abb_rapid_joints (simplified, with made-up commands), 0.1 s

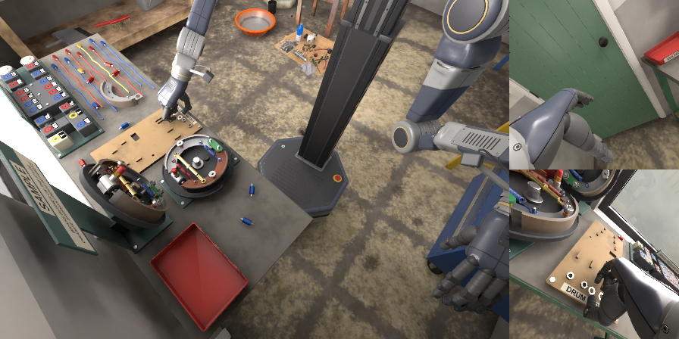R joints 99 68 -122 105 30 -35 45, 399 -385 2, 2 0 -100, 99 -14 2, 14, tips 18 26 106, 17 67 108, 7 43 74, -10 41 63, -21 39 58. L joints 58 17 -12 113 39 -86 -32, 442 404 164, 29 0 -96, -96 0 -29, 96, tips 15 12 123, 21 -106 124, 4 -106 125, -13 -107 122, -28 -104 102. Torso joints 603. Base. Camera 700 138 640, -40 -27 -88, -59 81 2
T_ROB_R: MoveAbsJ [99.5,68.5,-122.1,104.9,30.5,-35.3,44.9], v10, fine, tool0;
T_ROB_R: g_MoveTo 13.8;
T_ROB_R: Set_thumb [17.6,26.5,106.4];
T_ROB_R: Set_index [17.2,67.2,107.8];
T_ROB_R: Set_middle [6.5,43.3,73.8];
T_ROB_R: Set_ring [-9.5,40.8,63.2];
T_ROB_R: Set_little [-21.4,38.8,58.2];
T_ROB_L: MoveAbsJ [57.6,17.0,-11.6,113.4,38.5,-85.8,-31.9], v10, fine, tool0;
T_ROB_L: g_MoveTo 96.0;
T_ROB_L: Set_thumb [15.1,12.0,123.1];
T_ROB_L: Set_index [21.1,-105.7,124.2];
T_ROB_L: Set_middle [4.0,-106.2,125.3];
T_ROB_L: Set_ring [-12.5,-106.9,121.5];
T_ROB_L: Set_little [-28.1,-104.4,102.2];
Set_torso [602.8];
Set_base [0.0,0.0,0.0];

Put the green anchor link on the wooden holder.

T_ROB_R: MoveAbsJ [98.8,72.2,-120.3,108.5,33.4,-37.5,46.1], v150, fine, tool0;
T_ROB_R: g_MoveTo 13.3;
T_ROB_R: Set_thumb [17.6,27.2,106.3];
T_ROB_R: Set_index [17.1,67.3,107.8];
T_ROB_R: Set_middle [6.5,43.2,73.7];
T_ROB_R: Set_ring [-9.5,40.8,65.1];
T_ROB_R: Set_little [-21.7,39.3,59.4];
T_ROB_L: MoveAbsJ [57.6,17.1,-11.6,113.4,38.6,-85.9,-31.8], v10, fine, tool0;
